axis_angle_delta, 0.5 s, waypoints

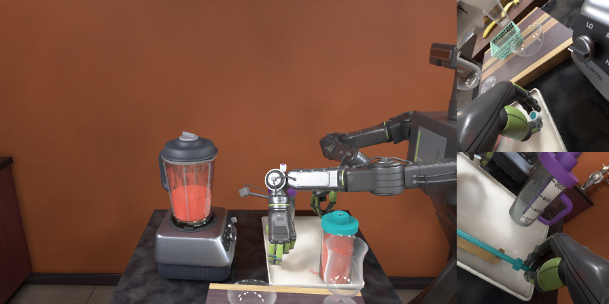R 433 -38 969, 1 0 -100, 100 -8 1, 4, tips 14 36 124, 24 54 126, 6 56 125, -10 42 57, -22 41 51. L 650 220 969, 1 -7 -100, -5 -100 7, 12, tips 16 -34 124, 24 -59 126, 7 -61 126, -10 -41 56, -22 -41 51. Base. Camera 815 1151 1604, -4 -95 -31, -100 4 -1

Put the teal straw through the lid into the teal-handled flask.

right position: 0.0 0.0 0.0; gripper: 0.0; thumb: 0.3 1.4 -0.4; index: -0.2 -0.8 -0.3; middle: 0.0 -0.6 -0.3; ring: 0.0 0.1 -0.1; little: 0.0 0.0 -0.1
left position: 0.0 0.0 0.8; rotation: -0.12 0.53 -0.84 0.1; gripper: 0.0; thumb: 0.1 -1.1 -0.3; index: -0.1 0.6 -0.2; middle: 0.0 0.6 -0.2; ring: -0.1 -0.1 0.0; little: 0.0 0.0 0.0
base: 0.0 0.0 0.0
